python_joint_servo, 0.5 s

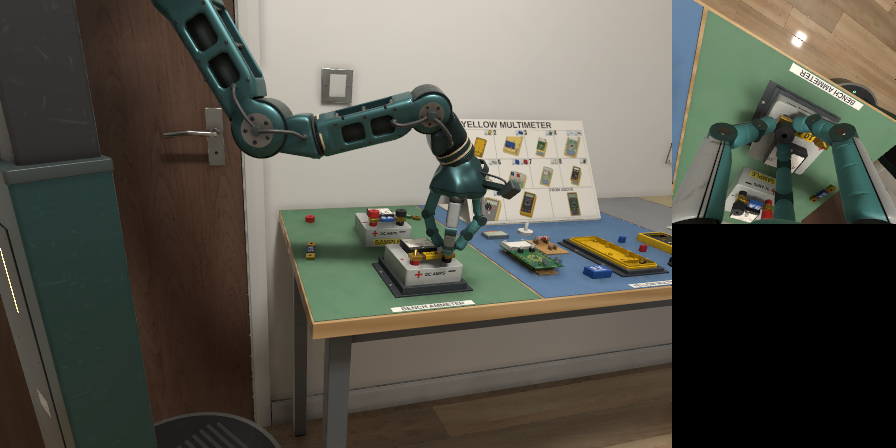R joints 57 22 84 11 -68 163, 368 -399 85, 0 0 -100, -76 65 0, 24, tips 0 -20 152, 18 10 152, -18 10 152. Torso joints 746. Base. Camera -276 -637 352, 74 58 -34, 62 -78 3
arm.servo_j([0.988, 0.392, 1.462, 0.199, -1.186, 2.847])
arm.gripper.move(0.024)
arm.move_thumb(0.000, -0.020, 0.152)
arm.move_index(0.018, 0.010, 0.152)
arm.move_middle(-0.018, 0.010, 0.152)
torso.move(0.746)
base.move(0.000, 0.000, 0.000)

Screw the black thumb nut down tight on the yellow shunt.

arm.servo_j([1.088, 0.572, 1.151, 0.684, -1.604, 1.774])
arm.gripper.move(0.029)
arm.move_thumb(0.000, -0.023, 0.152)
arm.move_index(0.020, 0.012, 0.152)
arm.move_middle(-0.021, 0.011, 0.152)
